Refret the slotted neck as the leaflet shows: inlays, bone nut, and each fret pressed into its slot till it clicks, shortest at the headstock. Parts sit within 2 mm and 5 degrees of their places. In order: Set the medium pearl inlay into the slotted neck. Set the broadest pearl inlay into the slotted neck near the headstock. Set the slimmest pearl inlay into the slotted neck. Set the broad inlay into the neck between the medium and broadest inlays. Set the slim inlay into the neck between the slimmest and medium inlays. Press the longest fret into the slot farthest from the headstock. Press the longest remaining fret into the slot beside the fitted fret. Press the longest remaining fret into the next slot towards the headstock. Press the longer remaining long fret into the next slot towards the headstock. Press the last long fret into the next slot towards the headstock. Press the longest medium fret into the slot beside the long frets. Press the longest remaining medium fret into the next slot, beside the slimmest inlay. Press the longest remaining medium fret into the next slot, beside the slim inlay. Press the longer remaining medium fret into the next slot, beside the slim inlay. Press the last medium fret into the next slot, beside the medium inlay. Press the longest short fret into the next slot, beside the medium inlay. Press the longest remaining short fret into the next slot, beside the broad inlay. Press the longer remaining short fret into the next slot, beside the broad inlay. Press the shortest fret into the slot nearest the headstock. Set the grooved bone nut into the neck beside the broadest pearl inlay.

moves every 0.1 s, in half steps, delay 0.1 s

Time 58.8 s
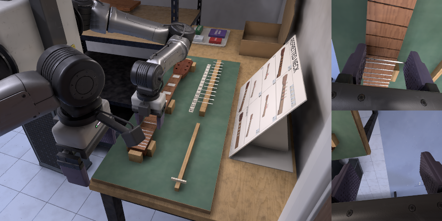C539 R464596331500600500472500404094e401558280 L482644410500600500595500470059e510604486

hold
hold
L500500500
hold
L500504500
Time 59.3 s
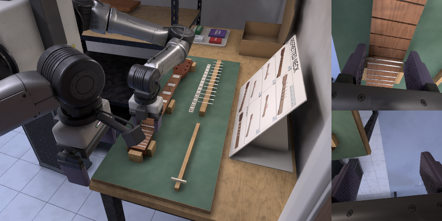C539 R464596331500600500472500404094e401558280 L482645409500600500595500470059e510604486

L501508498
L500510500
L500510500
L500510500
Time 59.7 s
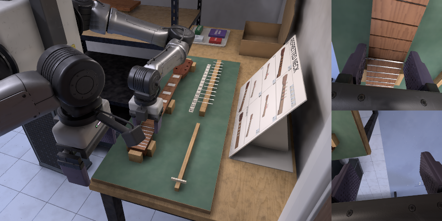C539 R464596331500600500472500404094e401558280 L482646409500600500595500470059e509605486

L500512500
L500516500
L500518500
hold
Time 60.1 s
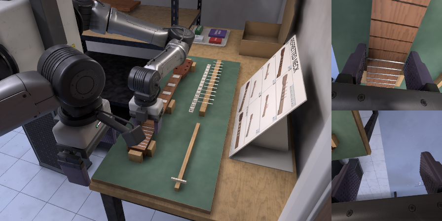C539 R464596331500600500472500404094e401558280 L482647409500600500595500470060e509605486

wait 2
L500502500
L500496500
L500494500
hold
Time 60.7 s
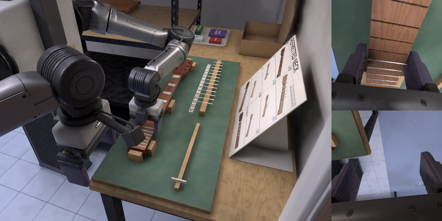C539 R464596331500600500472500404094e401558280 L482647409500600500595500470059e509605486

hold
hold
L500500500
L500502500500500500510
L500502500
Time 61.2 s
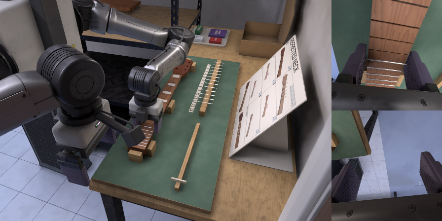C539 R464596331500600500472500404094e401558280 L482647409500600500595500470059e509605486

hold
hold
hold
hold
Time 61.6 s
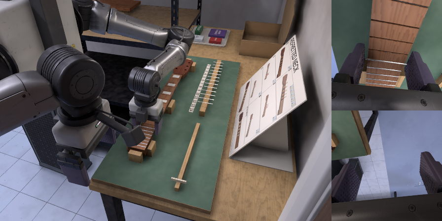C539 R464596331500600500472500404094e401558280 L482647409500600500595500470069e509605486

hold
hold
L500492500
L503484502
L524474519
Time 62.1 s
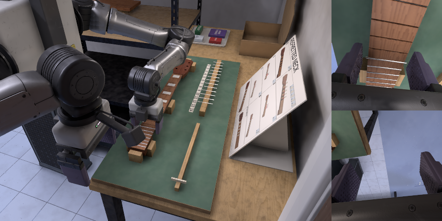C539 R464596331500600500472500404094e401558280 L482645409500600500595500470069e510605486

L549472539
L571480556
L582492565
L585500569
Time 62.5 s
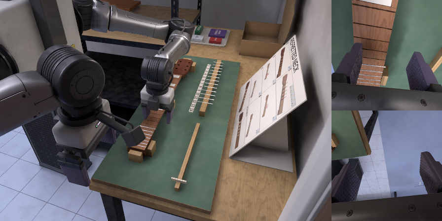C539 R464596331500600500472500404094e401558280 L495641420500600500595500470069e510600500

L586500570
L587500568
L587500568
L587500568e484476558
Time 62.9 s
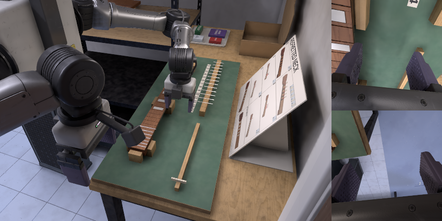C539 R464596331500600500472500404094e401558280 L513641434499600500595501470069e506596515

L587500568
L586508567
L577520562
L552534542
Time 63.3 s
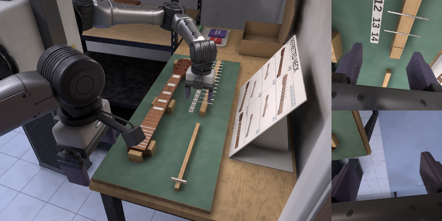C539 R464596331500600500472500404094e401558280 L531643448499600500595501470069e503594525

L528540524
L510530506
hold
hold
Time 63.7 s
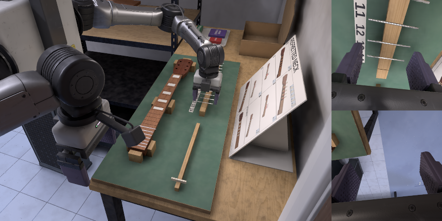C539 R464596331500600500472500404094e401558280 L535649451500600500595500470069e502596525

hold
hold
L498500499
hold
L498500499
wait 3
L500508500
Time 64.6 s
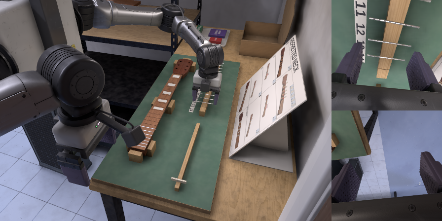C539 R464596331500600500472500404094e401558280 L534649451500600500595500470069e502596525

L500516500
L500516500
L500508500
hold
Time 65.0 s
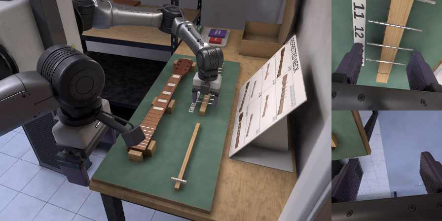C539 R464596331500600500472500404094e401558280 L534652451500600500595500470069e502597525

hold
L500500500500500500479
hold
hold
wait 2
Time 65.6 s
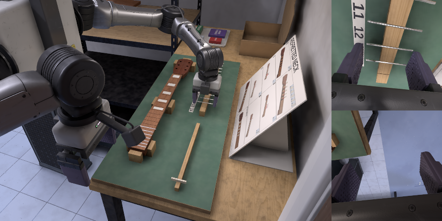C539 R464596331500600500472500404094e401558280 L534652451500600500595500470060e502597525

hold
hold
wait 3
L497476498
L487454490
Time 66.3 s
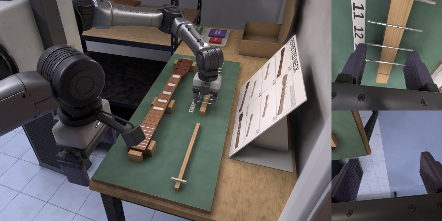C539 R464596331500600500472500404094e401558280 L534650451500600500595500470059e502596525

L462448470
L432460450
L414478437e516496470
L409494434
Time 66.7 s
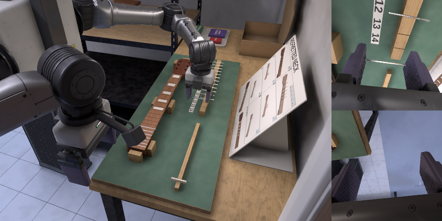C539 R464596331500600500472500404094e401558280 L522641442500600500595500470059e504594522

L408500436
L408500436
L407500433
L407502433
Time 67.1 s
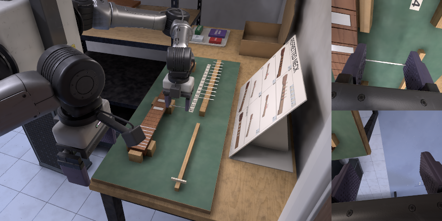C539 R464596331500600500472500404094e401558280 L503641428500600500595500470059e508598509

L409504434
L415506440
L434516454
L459524471
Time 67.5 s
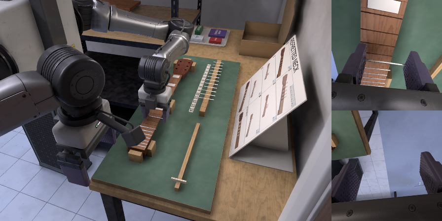C539 R464596331500600500472500404094e401558280 L486643416500600500595500470059e510602494

L482518487
hold
hold
hold
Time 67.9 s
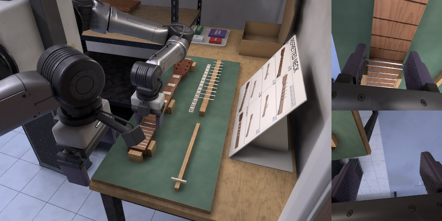C539 R464596331500600500472500404094e401558280 L483645414500600500595500470059e509604491

hold
hold
hold
L502500501
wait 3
L500504500
L500506500
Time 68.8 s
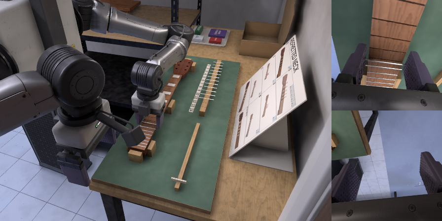C539 R464596331500600500472500404094e401558280 L483645414500600500595500470059e509604492

L500508500
L500508500
L500510500
L500514500
L500516500
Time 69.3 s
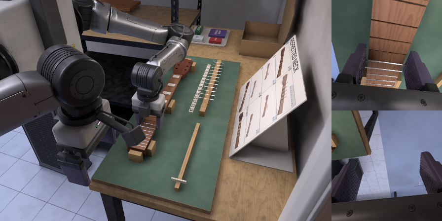C539 R464596331500600500472500404094e401558280 L484646414500600500595500470059e509605492

L500518500
hold
L500512500
hold
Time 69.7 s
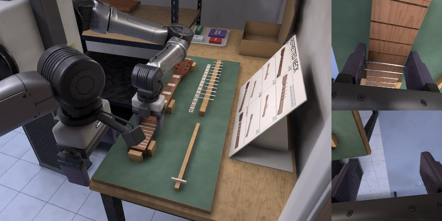C539 R464596331500600500472500404094e401558280 L483647414499600500595500469059e509606492

hold
L500504500
L500498500
L500496500
hold
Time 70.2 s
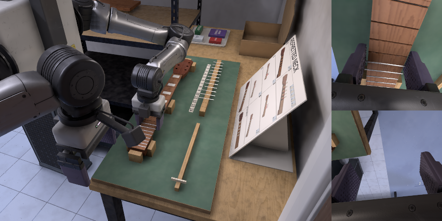C539 R464596331500600500472500404094e401558280 L483647414500600500595500470059e509605492

hold
L500500500
L500502500500500500510
L500502500
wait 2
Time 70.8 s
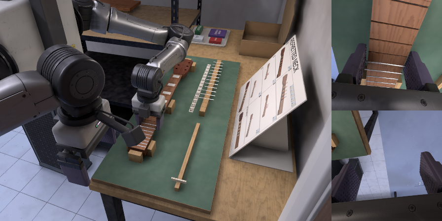C539 R464596331500600500472500404094e401558280 L483647414500600500595500470068e509605492

hold
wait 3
L500490500
L505480503
L524472519
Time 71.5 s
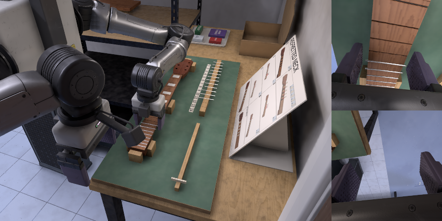C539 R464596331500600500472500404094e401558280 L484645414500600500595500470069e509604492

L548472540
L570482558e497466575
L583492568
L588500571
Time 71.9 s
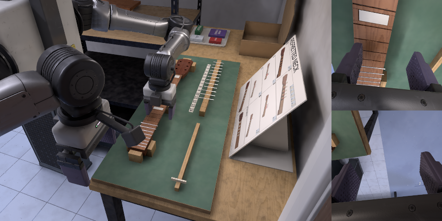C539 R464596331500600500472500404094e401558280 L497642425500600500595501470069e509598506

L586500570
L586500570
L586500570
L588500571
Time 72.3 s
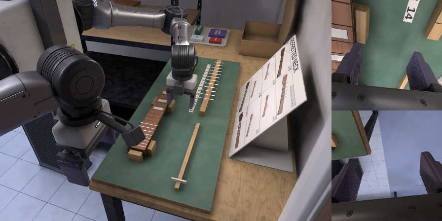C539 R464596331500600500472500404094e401558280 L515642440499600500595501470069e504595521

L586500570
L585508569
L579518563
L555534544
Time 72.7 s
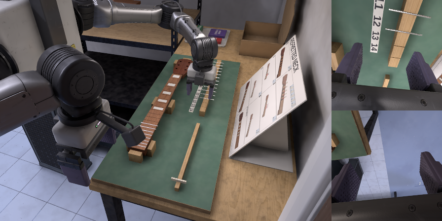C539 R464596331500600500472500404094e401558280 L533643454499600500595501470069e500593529

L530540525
L509530508
L502512501
hold
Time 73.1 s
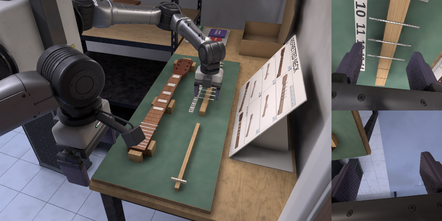C539 R464596331500600500472500404094e401558280 L536649458499600500595501470069e500595530

hold
L500508500
L500516500e500500500
L500516500
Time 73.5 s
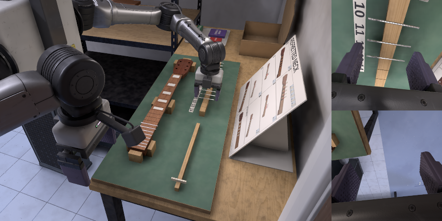C539 R464596331500600500472500404094e401558280 L537651458500600500595500470069e500596530

L500508500
hold
hold
L500500500500500500479
hold
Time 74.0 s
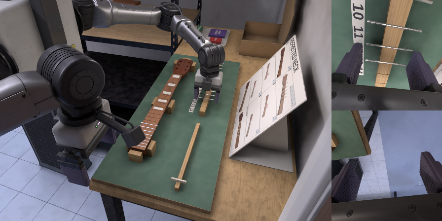C539 R464596331500600500472500404094e401558280 L537652458500600500595500470069e500596529

hold
hold
hold
hold
hold
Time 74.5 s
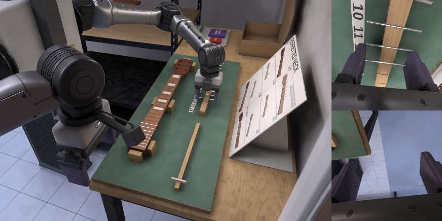C539 R464596331500600500472500404094e401558280 L537652458500600500595500470059e500596529

hold
L496476495
L486452489
L460446469
L430462449500500500500
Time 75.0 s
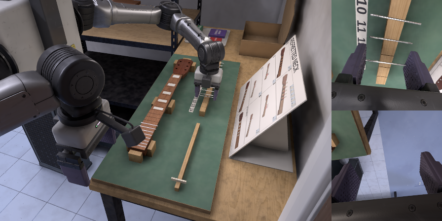C539 R464596331500600500472500404094e401558280 L535645456500600500595500470059e500593529

L413480434
L408494431
L406500430e521510452
L406500430
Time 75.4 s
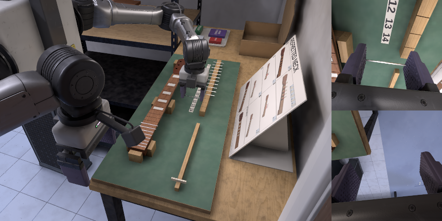C539 R464596331500600500472500404094e401558280 L517642443500600500595500470059e504595522

L408500431
L408502431
L406504430
L412506433
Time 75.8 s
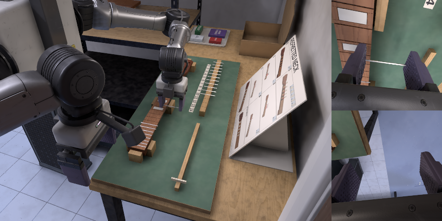C539 R464596331500600500472500404094e401558280 L497642428500600500595500470059e508599507

L434514451
L459522471
L482518487
hold
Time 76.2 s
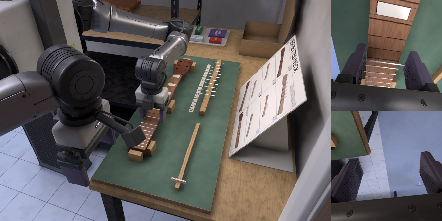C539 R464596331500600500472500404094e401558280 L485645419500600500595500470059e509603497

hold
hold
L500504500
L500506500
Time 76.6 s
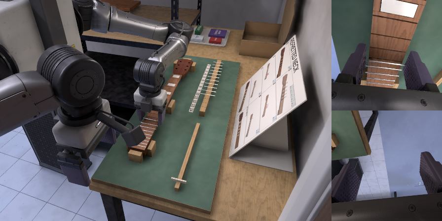C539 R464596331500600500472500404094e401558280 L485645419500600500595500470059e509604497

L500508500
L500510500
L499510502
L499512502
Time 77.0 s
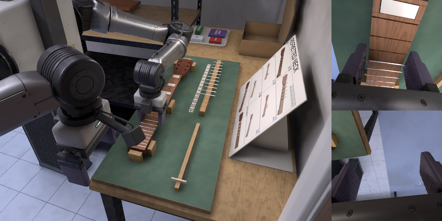C539 R464596331500600500472500404094e401558280 L485646419500600500595500470059e509604497

L499516502
L499518502
hold
hold
